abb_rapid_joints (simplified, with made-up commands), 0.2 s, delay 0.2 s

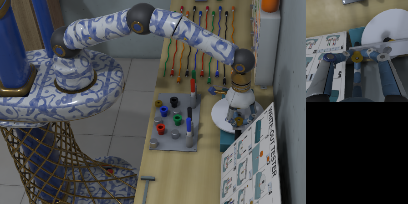R joints 18 57 2 56 -1 67 -65, 646 -181 135, 0 0 -100, 67 75 0, 24, tips 0 -19 146, 18 9 146, -18 12 147. Torso joints 575. Base. Camera 544 -1331 1302, -11 72 -68, 99 8 -7
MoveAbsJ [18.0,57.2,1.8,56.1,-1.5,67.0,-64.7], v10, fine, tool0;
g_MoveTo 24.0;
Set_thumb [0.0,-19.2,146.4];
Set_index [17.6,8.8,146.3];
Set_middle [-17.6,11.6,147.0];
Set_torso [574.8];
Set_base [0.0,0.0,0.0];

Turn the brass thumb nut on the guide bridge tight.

MoveAbsJ [17.8,57.1,1.4,55.7,-1.2,67.4,-62.4], v20, fine, tool0;
g_MoveTo 29.7;
Set_thumb [0.0,-22.9,146.8];
Set_index [19.8,10.8,146.9];
Set_middle [-19.8,12.7,147.3];
Set_base [0.1,0.0,0.0];
